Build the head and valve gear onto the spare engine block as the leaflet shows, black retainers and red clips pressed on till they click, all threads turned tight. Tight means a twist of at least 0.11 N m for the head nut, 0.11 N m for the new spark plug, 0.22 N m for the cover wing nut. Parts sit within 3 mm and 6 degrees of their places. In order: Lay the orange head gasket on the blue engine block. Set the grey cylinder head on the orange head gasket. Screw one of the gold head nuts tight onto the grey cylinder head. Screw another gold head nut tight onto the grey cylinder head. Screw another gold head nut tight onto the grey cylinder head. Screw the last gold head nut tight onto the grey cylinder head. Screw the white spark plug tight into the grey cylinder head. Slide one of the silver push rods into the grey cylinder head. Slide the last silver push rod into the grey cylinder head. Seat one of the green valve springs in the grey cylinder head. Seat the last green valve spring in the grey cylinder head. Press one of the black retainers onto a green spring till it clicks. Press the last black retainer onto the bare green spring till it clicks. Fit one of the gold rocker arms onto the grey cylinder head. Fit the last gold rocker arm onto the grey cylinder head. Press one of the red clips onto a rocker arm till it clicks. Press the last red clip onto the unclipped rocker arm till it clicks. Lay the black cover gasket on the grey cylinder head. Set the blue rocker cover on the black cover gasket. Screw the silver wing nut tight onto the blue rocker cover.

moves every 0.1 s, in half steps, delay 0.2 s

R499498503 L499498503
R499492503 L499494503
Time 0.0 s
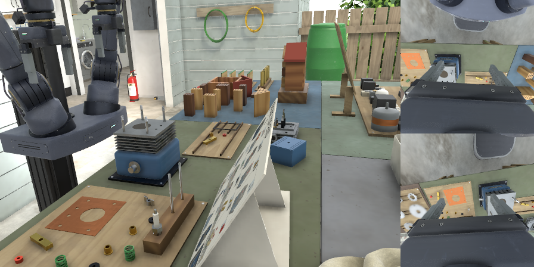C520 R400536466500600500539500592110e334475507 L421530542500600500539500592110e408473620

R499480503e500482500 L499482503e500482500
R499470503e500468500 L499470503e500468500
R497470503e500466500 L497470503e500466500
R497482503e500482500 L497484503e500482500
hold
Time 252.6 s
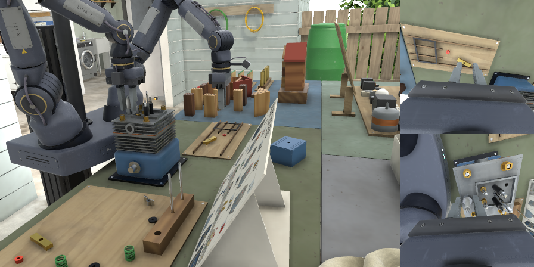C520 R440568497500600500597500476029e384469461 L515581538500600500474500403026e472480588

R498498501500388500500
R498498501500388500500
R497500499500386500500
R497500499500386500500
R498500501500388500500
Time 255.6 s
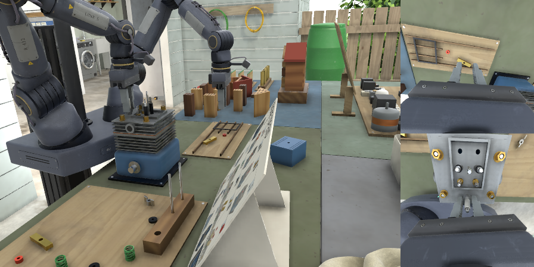C520 R440568497499600500479500402020e394478442 L515581538500600500474500403026e472480588

R498498501500508500500
R498498501500544500500
R498500501499586498500
R498500501499608498500
R498500501500608500500
R498500501500610500500
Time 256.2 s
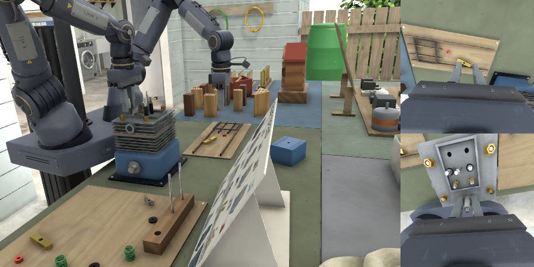C520 R440568497500600500441500419020e391475446 L515581538500600500474500403026e472480588

R498500501500610500500
R497500499500612500500
R497500499500612500500
R497500499500612500500
R497500499500612500500
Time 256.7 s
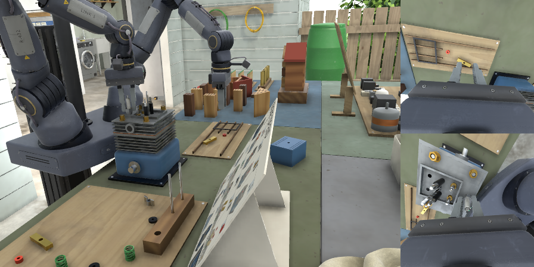C520 R440568497500600500400500506020e388472452 L515581538500600500474500403026e472480588

R496500500498612501500
R496500500498612501500
R496500500500610500500
R496500500500612500500
R496500500500614500500
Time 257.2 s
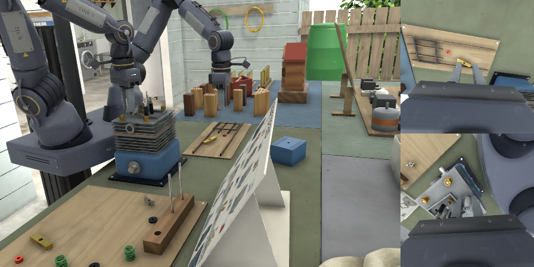C520 R440568497500600500451500587020e386471456 L516581538500600500474500403026e472480588

R496500500500612500500
R496500502500610500500
R496500502500610500500
R496500502500614500500
R496500502500614500500
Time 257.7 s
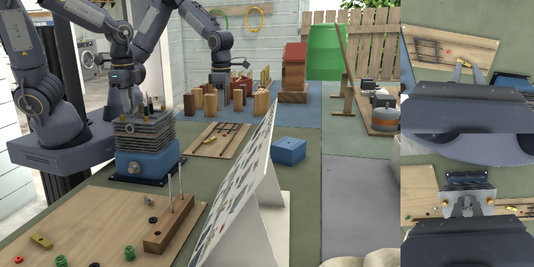C520 R440569497501600500547500588020e385469459 L515581538500600500474500403026e472480588

R496500502500612500500
R496500502500610500500
R496500502500612500500
R496500502500612500500e501500502
R496500502500612500500
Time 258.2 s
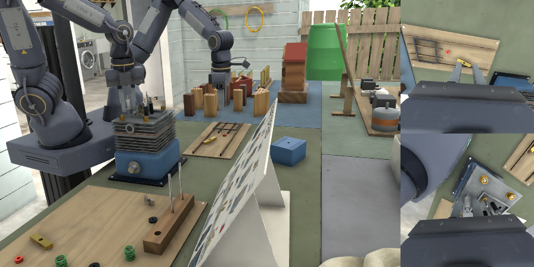C520 R440569497500600500600500507020e384469461 L515581538500600500474500403026e472480588

R496500502500604500510
R496500502500566500509
hold
R498498501500504500500
R498498501
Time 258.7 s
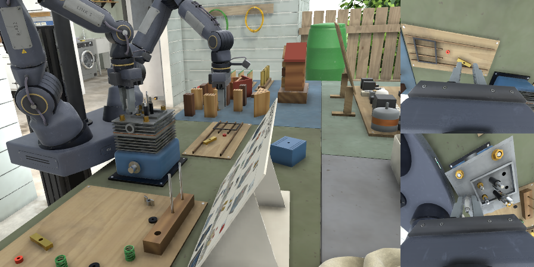C520 R440569497500600500574500433020e384469462 L515581538500600500474500403026e472480588

hold
R498500501500492500500
R498500501500460500500
R498500501500426500500
R498498501500408500500
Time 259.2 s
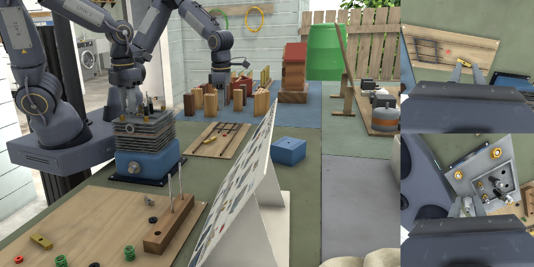C520 R440569497500600500577500436029e384469462 L515581538500600500474500403026e472480588

R497498499500402500500
R497498499500404500500
R497500499500410500500
R498500501500442500500
hold
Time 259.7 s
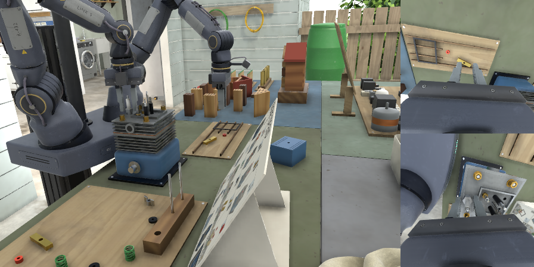C520 R440568497500600500599500513029e384469460 L515581538500600500474500403026e472480588

hold
R498500501500500500471
hold
hold
hold
R497498499
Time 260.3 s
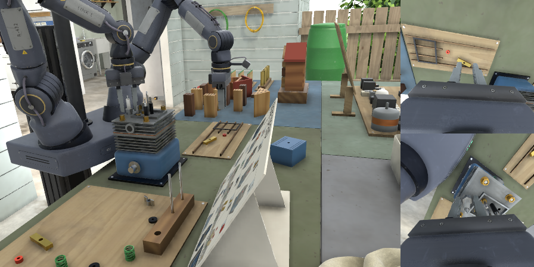C520 R440569497500600500595500530029e385469460 L515581538500600500474500403026e472480588

hold
R497498499500506500500
R497498499500540500500
R497498499500576500500
R497498499500596500500
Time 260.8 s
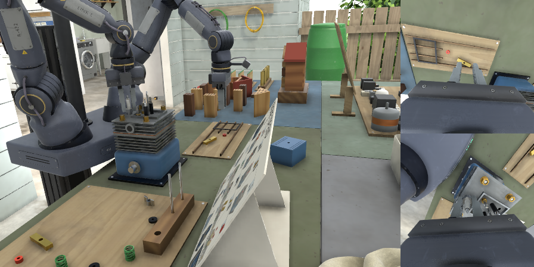C520 R440569497500600500598500520020e385469460 L516581538500600500474500403026e472480588

R497498499500592500500
R497498499500560500500
R497498499500524500500
hold
hold
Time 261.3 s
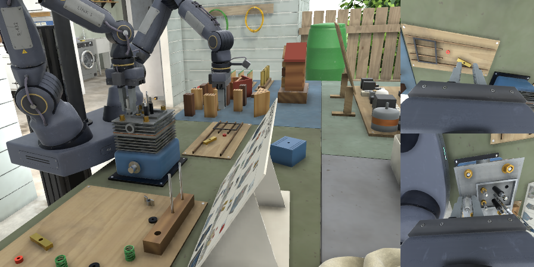C520 R440569497500600500593500462020e384469461 L516581539500600500474500403026e472480588

R496498500500502500510
hold
hold
hold
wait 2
R500488500
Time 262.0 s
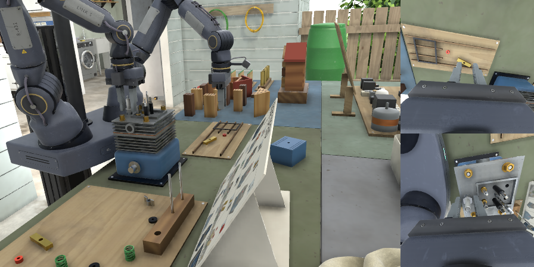C520 R440569497500600500592500461030e384469461 L515581538500600500474500403026e472480588

R498466501
R498444501
R498434501
R509438485500494500500
R526452455500480500500
R542474428500468500500
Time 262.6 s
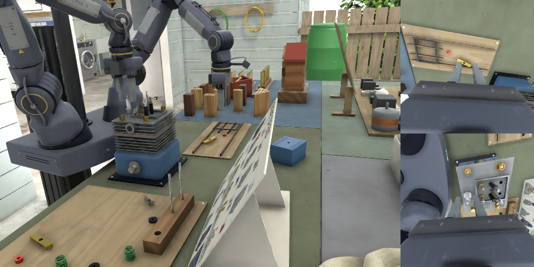C520 R440557497500600500592500462030e377469461 L515581538500600500474500403026e472480588

R552498412500462500500
R556514408500460500497
R555522409500462500500
R556528406499460498500
R556530406499460498495
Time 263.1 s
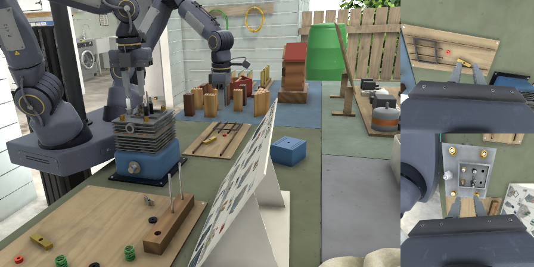C520 R453554477500600501600500491030e383470458 L516581538500600500474500403026e472480588

R555532409497462499500
R555534409497460499497e558524464
R554536411499460498495
R554538411500462500500
R553540414500462500500
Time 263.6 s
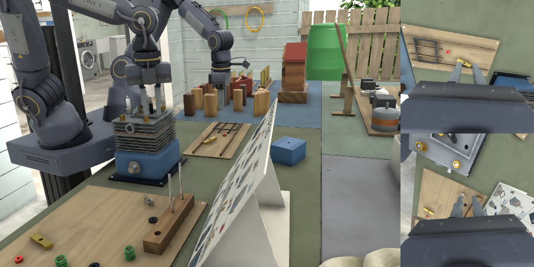C520 R468563453500600500597500526020e397475450 L516581538500600500474500403026e472480588

R552544417499462498500
R543544427499464498500
R532540445499472498500
R521530468499482498500
R508516490
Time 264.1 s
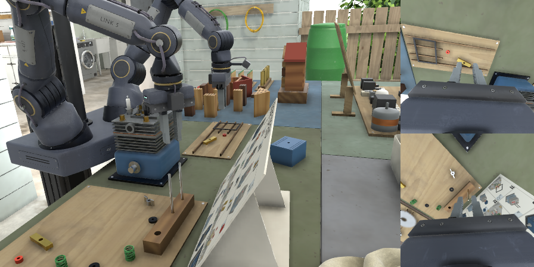C520 R481574432499600501583500556020e411485441 L515581538500600500474500403026e471480588

R500506500
R498504501
hold
R498502501
hold
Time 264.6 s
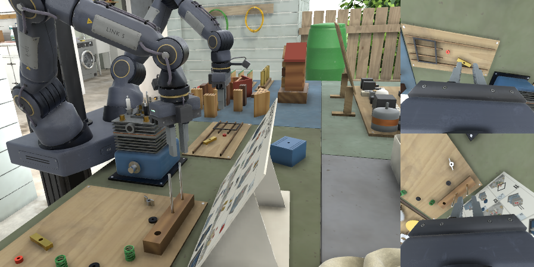C520 R483578429500600500580500560020e412487440 L515581538500600500474500403026e471480588

hold
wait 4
R496496502
hold
R499498503
hold
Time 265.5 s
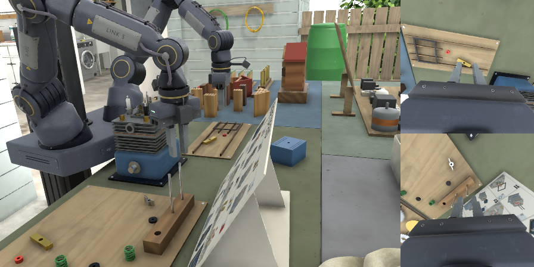C520 R483578429500600500580500560020e412486440 L515581538500600500474500403026e471480588

R498502501
R497520499
R497538499
R497546499
R498542501
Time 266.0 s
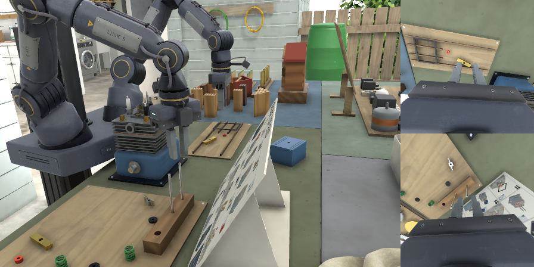C520 R483582429500600500580500560020e414488439 L515581538500600500474500403026e471480588

R498528501
R498512501
hold
hold
R498498501500498500480
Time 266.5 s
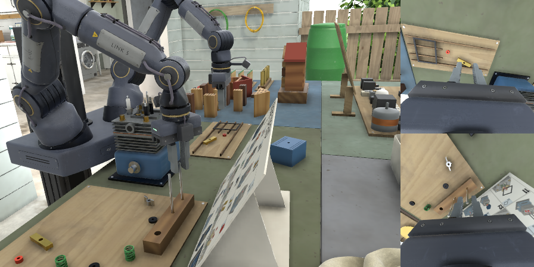C520 R483589429500600500580500560020e416490438 L515581538500600500474500403026e471480588

hold
R498498501500500500500
hold
hold
hold
hold
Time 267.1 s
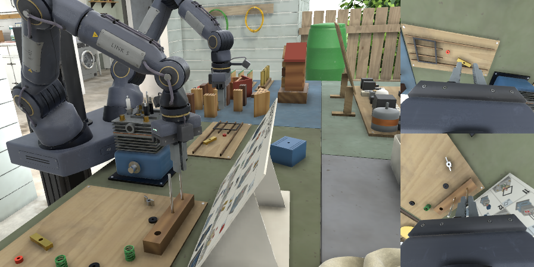C520 R483589429500600500580500560005e416490438 L515581538500600500474500403026e471480588

hold
R498478501
R499456503
R497440508500498500500
R494436516500494500500
R487430539500488500500
R480426562500482500500
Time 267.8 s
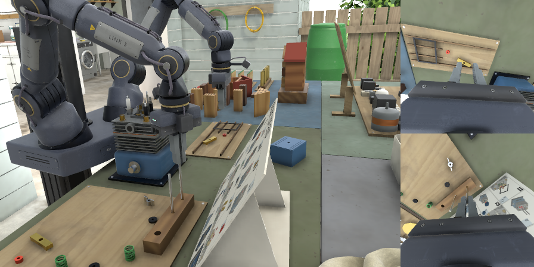C520 R483580430500600500579500561005e412486441 L515581538500600500474500403026e471480588

R477422579500478500500
R476424582500476500500
R475428584500478500500
R473430585501478502500
R474432587501478502500e471482518
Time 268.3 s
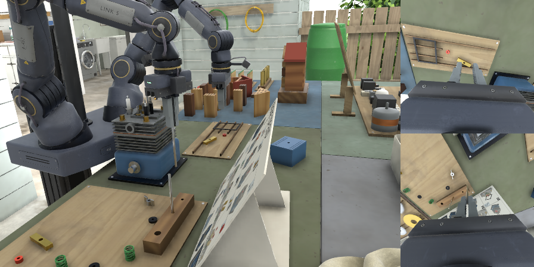C520 R478561447500600500567500574005e402477448 L515581538500600500474500403026e472480588

R473434585500478500500
R474436587500478500500
R473436590500478500500
R473440590501478502500
R473446590503478501500
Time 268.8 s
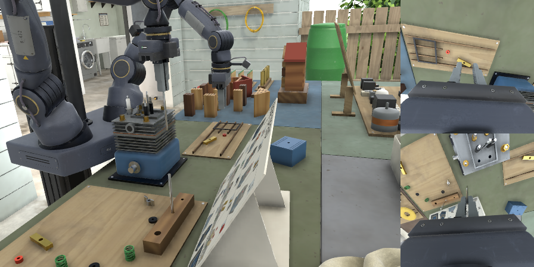C520 R471544470500600499551500586005e395473454 L515581538500600500474500403026e472480588

R473458590502478499500
R473476585500480500500
R481508555500488500500
R492530521500494500500
R497526503
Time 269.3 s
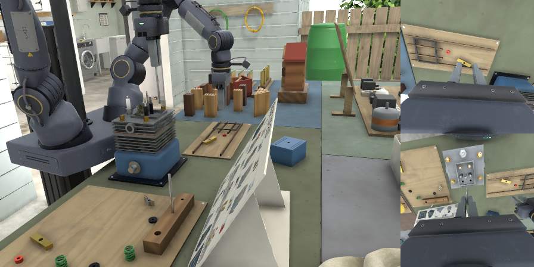C520 R464534492500600499534500594005e394471458 L515581539500600500474500403026e472480588

hold
R497502499
hold
hold
hold
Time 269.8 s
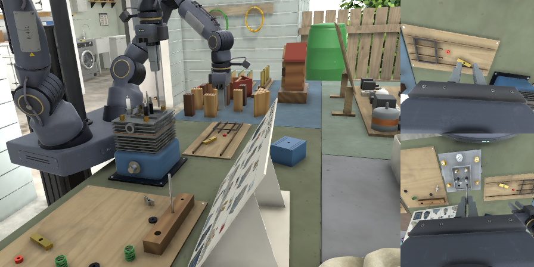C520 R464538493500600500533500594005e395471458 L515581538500600500474500403026e472480588

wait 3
R498512501
R498526501
R500530500
R497530499
R497538499
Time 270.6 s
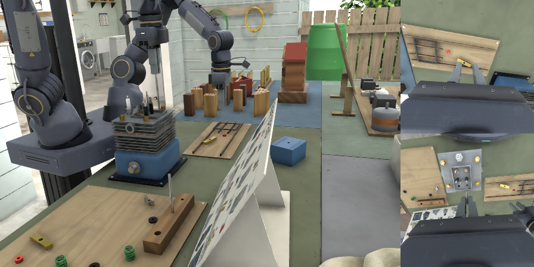C520 R464542493500600499533501594005e396471458 L515581538500600500474500403026e472480588

R497550499502500499500
R498558501
R498560501
R498562501
R497560499
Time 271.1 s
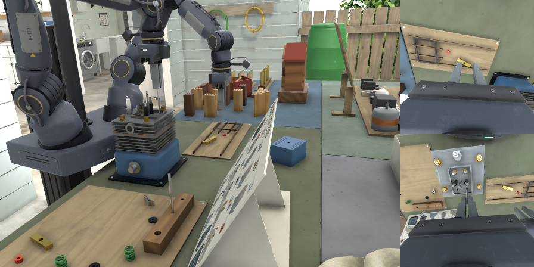C520 R465554493500600500533500594005e399472457 L515581538500600500474500403026e472480588

R496548500
R496536502
R498520501
hold
hold
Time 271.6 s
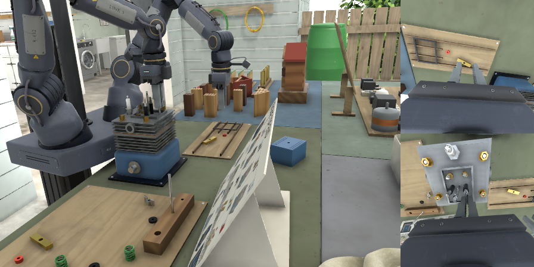C520 R464567493500600500533500594005e404474457 L515581538500600500474500403026e472480588

hold
R498500501500500500511
hold
hold
R497498499
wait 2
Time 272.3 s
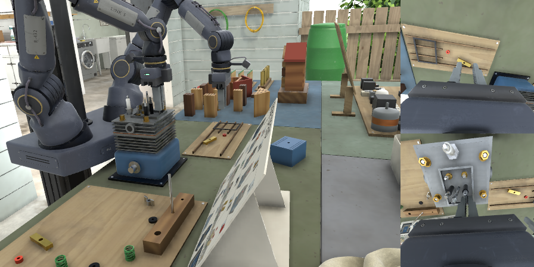C520 R465568493500600500533500594016e404474457 L515581538500600500474500403026e472480588

R498488501
R498468501
R501458482
R504466452
R510482421
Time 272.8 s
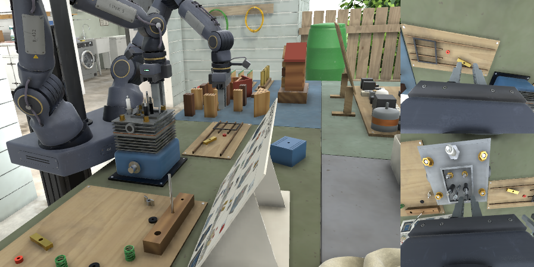C520 R465562492500600500533500594016e401473457 L515581539500600500474500403026e472480588

R515498403
R516508396
R517514393e498514468
R514516397498500501503
R516518396
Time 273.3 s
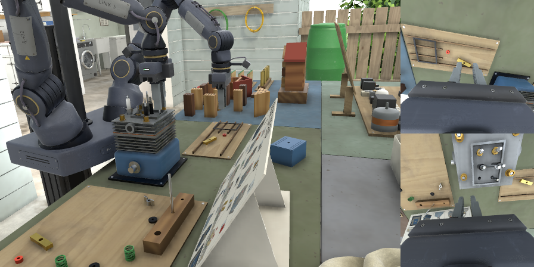C520 R469562468500600501533499594016e398475450 L515581538500600500474500403026e472480588

R515520394
R516522396
R516522396
R514524397
R513526399499500498500
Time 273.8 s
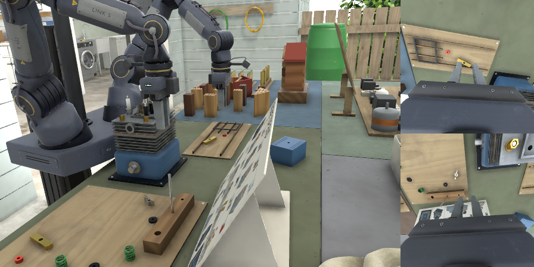C520 R474568440499600500533500594019e401480443 L515581538500600500474500403026e472480588

R515530398
R512532413
R508532437
R505524463
R502514486
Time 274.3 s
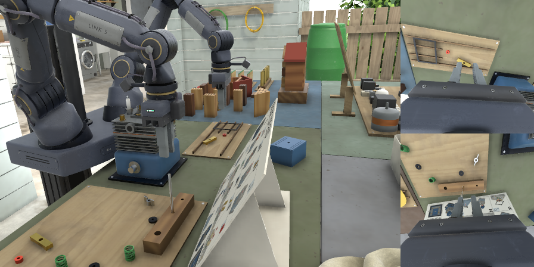C520 R478576417500600500533500594019e407488435 L515581538500600500474500403026e472480588

R499506498
R497504503
R499502503
hold
hold
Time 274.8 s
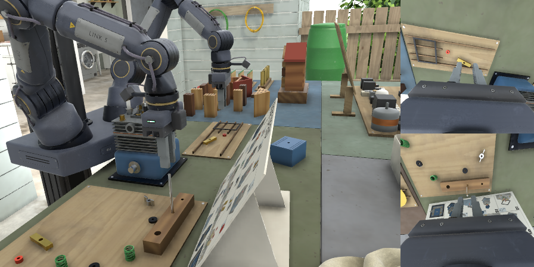C520 R478578415500600500533500594019e408489434 L515581538500600500474500403026e471480588

hold
R498520501
R498540501
R498548501
R500542500
R498526501
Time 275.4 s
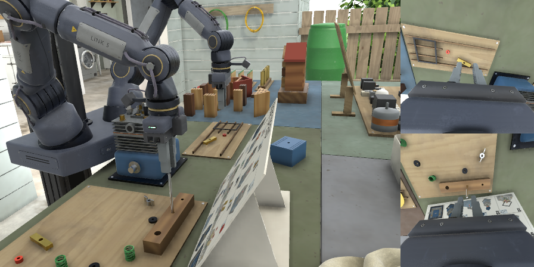C520 R478584415500600500533500594019e410491432 L515581538500600500474500403026e472480588

R498512501
hold
hold
R498498501500500500481
hold
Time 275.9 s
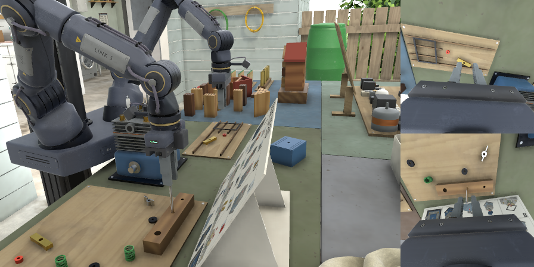C520 R478589415500600500533500594019e411493432 L515581538500600500474500403026e472480588

hold
hold
hold
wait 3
R498478501
R499456503e486490502
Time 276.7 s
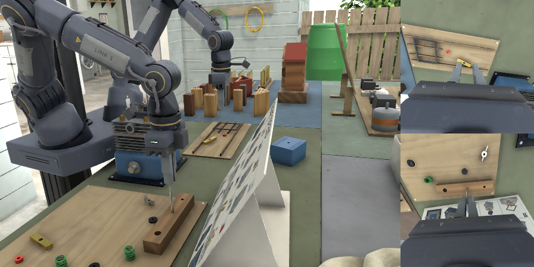C520 R478589415500600500533500594005e411493432 L515581538500600500474500403026e472480588

R497438508
R493432514
R490426540
R486420564
R481422582
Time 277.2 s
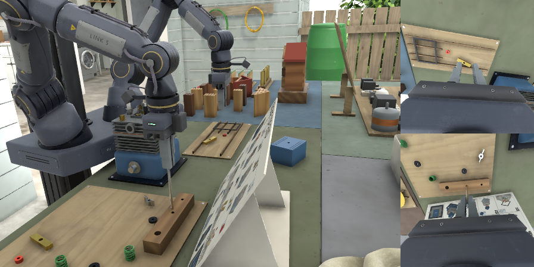C520 R478576417500600500533500594005e406487435 L515581538500600500474500403026e472480588

R478426590
R477434592
R477436594
R477438594
R477440594
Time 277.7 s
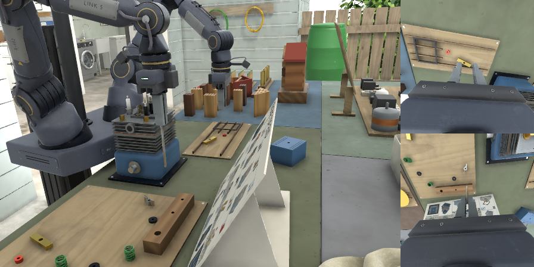C520 R473557439500600500533500594005e396477445 L515581538500600500474500403026e472480588

R477442597
R477444597
R476446599
R476450599
R476456599
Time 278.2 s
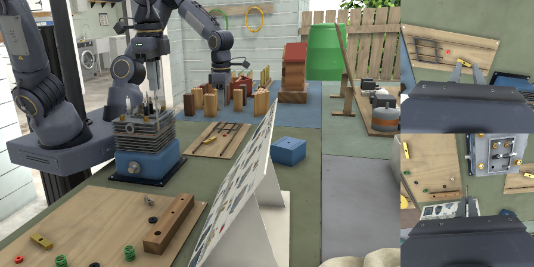C520 R467542464500600500533500594005e390472453 L515581538500600500474500403026e472480588

R477468592
R484498560
R491524528
R495524509
hold
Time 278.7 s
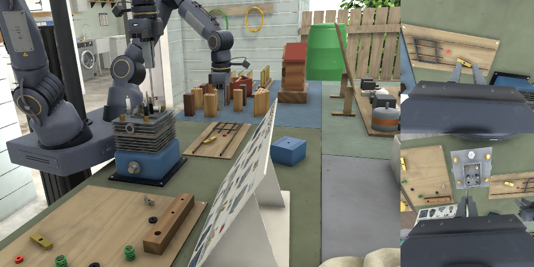C520 R462536485500600499533501594005e389471456 L515581539500600500474500403026e472480588

hold
hold
hold
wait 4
R499514498
R501526497
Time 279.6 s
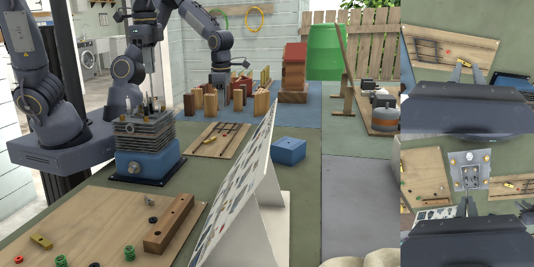C520 R462538485500600500533500594005e389471456 L515581538500600500474500403026e472480588

R499530498
R497530499
R497538499
R498550501
R498558501
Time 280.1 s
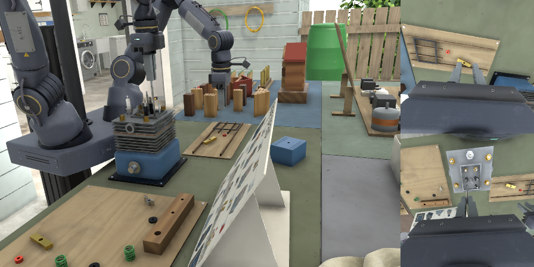C520 R462545485500600500533500594005e391471456 L515581538500600500474500403026e472480588

R496562502
R496562500
R497558499e525510488
R497550499
R498536501
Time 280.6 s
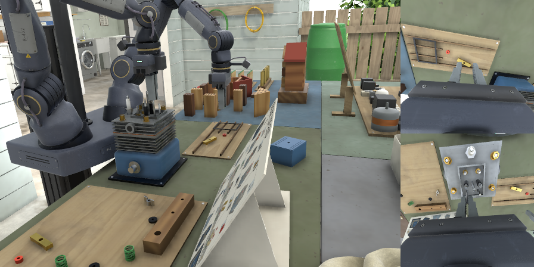C520 R462561485500600500533500594005e397473454 L515581538500600500474500403026e472480588

R498520501
R498506501
hold
hold
R498498501500500500511
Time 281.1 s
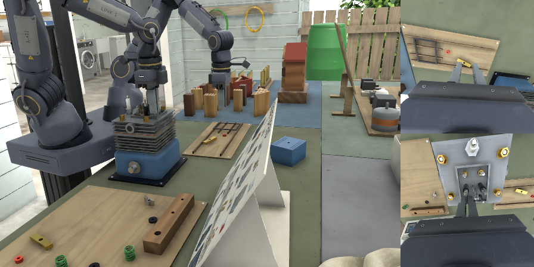C520 R462568485500600500533500594005e399474454 L515581538500600500474500403026e472480588

hold
hold
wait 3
R497496499
R497476499
R497458495
